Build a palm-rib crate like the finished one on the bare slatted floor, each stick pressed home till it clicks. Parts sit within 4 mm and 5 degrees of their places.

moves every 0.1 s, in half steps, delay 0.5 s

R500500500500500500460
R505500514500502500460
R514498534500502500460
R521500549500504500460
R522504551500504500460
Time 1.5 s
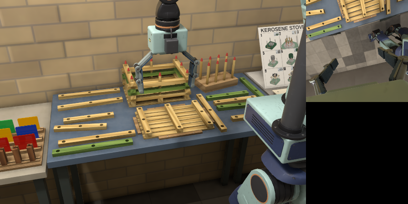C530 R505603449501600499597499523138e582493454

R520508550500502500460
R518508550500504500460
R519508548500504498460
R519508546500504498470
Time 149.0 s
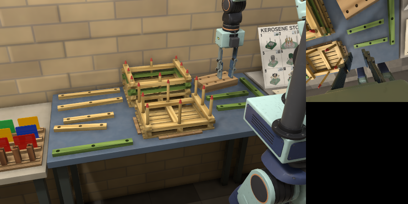C530 R571635543500600499597500523037e592499489

R577542554
R577542554
R573542553
R563540547
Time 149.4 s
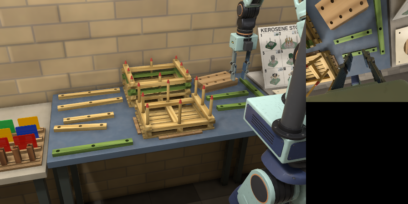C530 R586643554500600499597500523037e598506502

R547534534
R528522519
R513510507
hold
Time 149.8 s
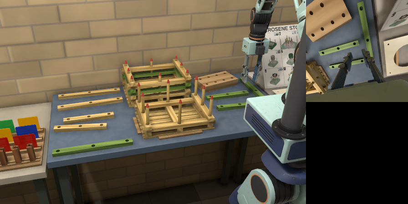C530 R605653567500600499597500523037e606514514

hold
hold
hold
R498514501
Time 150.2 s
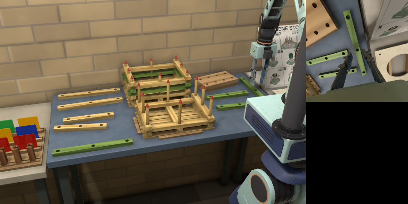C530 R616661575500600499597500523037e612522521

R495528503
R495534503
R500532502502500500500
R500532498
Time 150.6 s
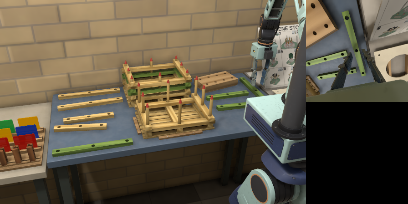C530 R617661575500600499597500523037e612522521

R500528500
R500516500
hold
hold
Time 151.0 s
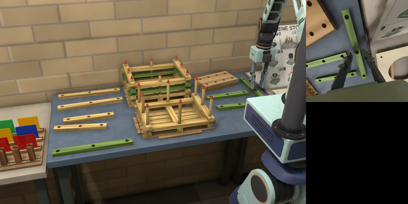C530 R616666576500600499597500523037e612526523

R500500500
R500502500500500500462
hold
R500500500
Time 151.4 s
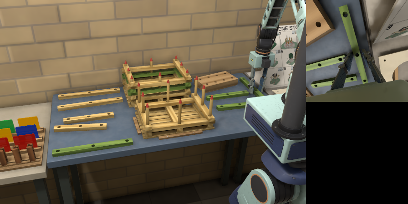C530 R616672576500600500597500523037e612529526

hold
hold
hold
hold
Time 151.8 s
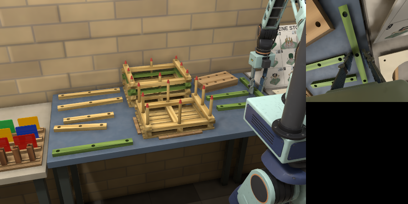C530 R616672576500600500597500523036e612529526

hold
R498476500
R497448497500498500500
R484426488500492500500
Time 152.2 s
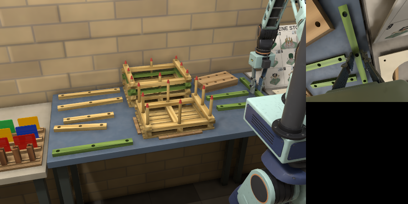C530 R616672576500600500597500523023e612529526

R471416474498486500500
R456418462498480500500
R444428453500474500500
R435440447498470500500
R430446443498468500500
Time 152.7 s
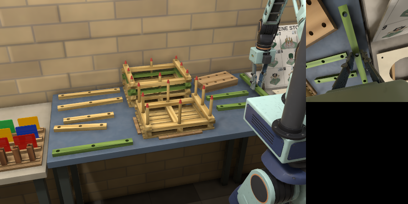C530 R616666575500600500597500524023e612525523

R428454441498466500500
R427460438498466501500
R425464438498466501500
R423466437498464500500
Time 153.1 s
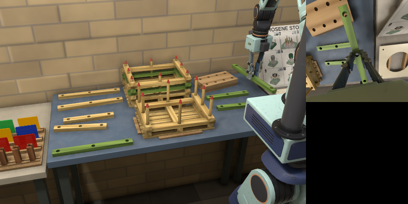C530 R605647566500600501591499540023e608512511

R421470437500464500500
R423474437500464500500
R425476438498466501500
R423476435498464501500
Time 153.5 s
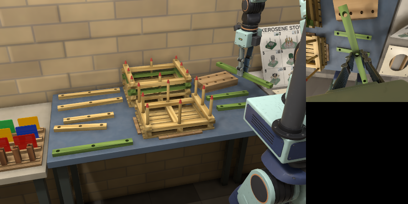C530 R589637553500600500578500562023e603502498

R421478435498464500500
R423480435498466500500
R423482437500466502500
R421484437500464502500
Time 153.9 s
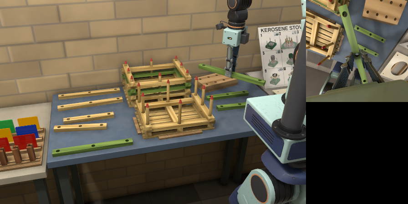C530 R572631539501600500558499582023e600497487

R423486435498464500500
R423488437498464500500
R423494437500466502500
R423498435500464502500
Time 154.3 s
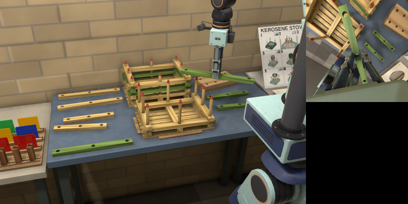C530 R554626525501600500534500594023e596495479

R425510438498466501500
R428522441498468501500
R449534458500476502500
R474536479500488502500
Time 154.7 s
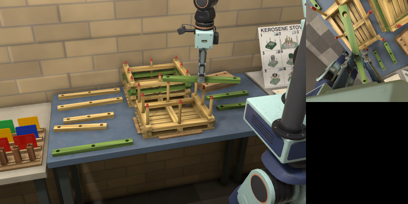C530 R537623511501600500507500600023e592494476

R492524492
hold
hold
hold
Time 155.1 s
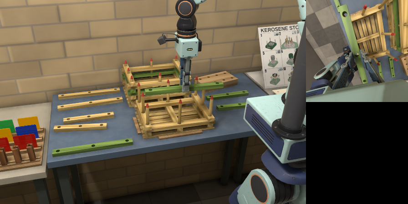C530 R521627498501600499481501598023e584497478

hold
R500508502
R501518502
R501522502
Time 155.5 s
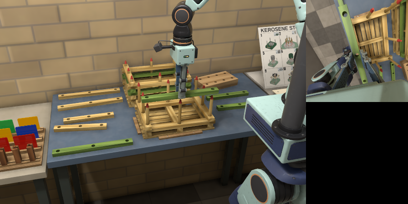C530 R519631496501600499478501598023e580499481

R500522500
hold
hold
hold
